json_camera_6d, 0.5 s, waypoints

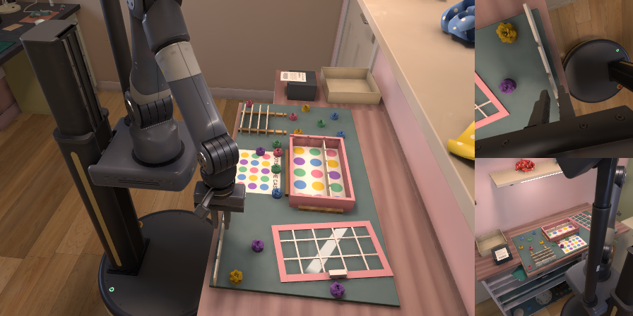R -39 158 828, 0 75 66, -99 -7 8, 16. Base. Camera 734, 0 -75 -66
{"arm": {"position": [-0.039, 0.158, 0.828], "rotation": [-0.101, 0.661, -0.743, -0.995, -0.066, 0.076], "gripper": 0.016}, "base": [0.000, 0.000, 0.000]}

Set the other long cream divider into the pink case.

{"arm": {"position": [-0.039, 0.182, 0.847], "rotation": [-0.101, 0.658, -0.746, -0.995, -0.069, 0.074], "gripper": 0.016}, "base": [0.000, 0.000, 0.000]}
